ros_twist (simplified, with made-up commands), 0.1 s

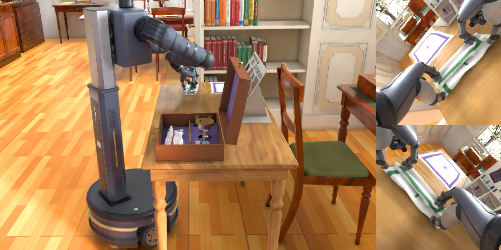R 443 35 32, -1 1 -100, 92 -38 -1, 30, tips 15 25 124, 24 69 125, 7 70 125, -10 40 66, -21 39 59. L 553 171 32, 0 0 -100, -56 83 0, 33, tips 15 -23 124, 23 -71 126, 7 -71 125, -10 -40 66, -21 -39 59. Base. Camera -873 -1816 742, 53 75 -39, 81 -58 -2

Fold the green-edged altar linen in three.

right_twist: {linear: {x: 0.000, y: 0.000, z: 0.000}, angular: {x: 0.00, y: 0.00, z: 0.00}}
right_gripper: {position: 0.030}
right_thumb: {thumb_x: 0.000, thumb_y: 0.000, thumb_z: 0.000}
right_index: {index_x: 0.000, index_y: 0.000, index_z: 0.000}
right_middle: {middle_x: 0.000, middle_y: 0.000, middle_z: 0.000}
right_ring: {ring_x: 0.000, ring_y: 0.000, ring_z: 0.000}
right_little: {little_x: 0.000, little_y: 0.000, little_z: 0.000}
left_twist: {linear: {x: 0.020, y: -0.029, z: -0.010}, angular: {x: 0.00, y: 0.00, z: 0.00}}
left_gripper: {position: 0.034}
left_thumb: {thumb_x: 0.000, thumb_y: 0.000, thumb_z: 0.000}
left_index: {index_x: 0.000, index_y: 0.000, index_z: 0.000}
left_middle: {middle_x: 0.000, middle_y: 0.000, middle_z: 0.000}
left_ring: {ring_x: 0.000, ring_y: 0.000, ring_z: 0.000}
left_little: {little_x: 0.000, little_y: 0.000, little_z: 0.000}
cmd_vel: {linear: {x: 0.000, y: 0.000}, angular: {z: 0.00}}
